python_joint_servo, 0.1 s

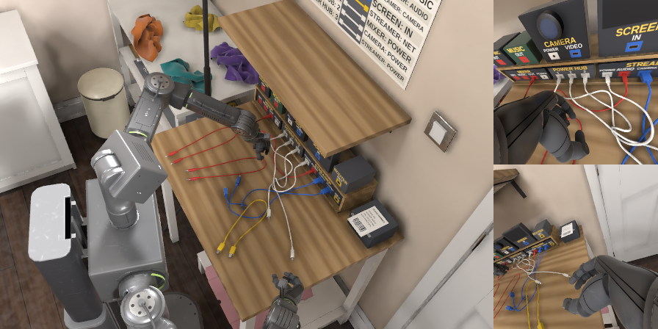R joints 92 75 -101 129 95 -31 80, 429 -124 192, -21 86 -47, 91 0 -41, 23, tips 12 22 105, 20 57 105, 5 57 106, -8 34 56, -18 33 50. L joints 97 74 -113 104 67 -56 96, 520 379 83, 6 -42 -91, -62 -73 29, 12, tips 14 -22 91, 14 -57 91, 5 -36 62, -8 -34 55, -18 -33 50. Torso joints 669. Base. Camera 160 -640 1395, 17 60 -78, 97 -23 4
right.servo_j([1.599, 1.306, -1.764, 2.244, 1.653, -0.540, 1.394])
right.gripper.move(0.023)
right.move_thumb(0.012, 0.022, 0.105)
right.move_index(0.020, 0.057, 0.105)
right.move_middle(0.005, 0.057, 0.106)
right.move_ring(-0.008, 0.034, 0.056)
right.move_little(-0.018, 0.033, 0.050)
left.servo_j([1.700, 1.300, -1.980, 1.809, 1.171, -0.976, 1.682])
left.gripper.move(0.012)
left.move_thumb(0.014, -0.022, 0.091)
left.move_index(0.014, -0.057, 0.091)
left.move_middle(0.005, -0.036, 0.062)
left.move_ring(-0.008, -0.034, 0.055)
left.move_little(-0.018, -0.033, 0.050)
torso.move(0.669)
base.move(0.000, 0.000, 0.000)

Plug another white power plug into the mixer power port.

right.servo_j([1.597, 1.306, -1.764, 2.244, 1.652, -0.539, 1.394])
right.move_index(0.020, 0.056, 0.105)
right.move_ring(-0.008, 0.034, 0.055)
left.servo_j([1.713, 1.272, -2.023, 1.857, 1.138, -0.871, 1.422])
left.move_index(0.014, -0.056, 0.092)
left.move_middle(0.005, -0.037, 0.062)
left.move_little(-0.017, -0.033, 0.050)
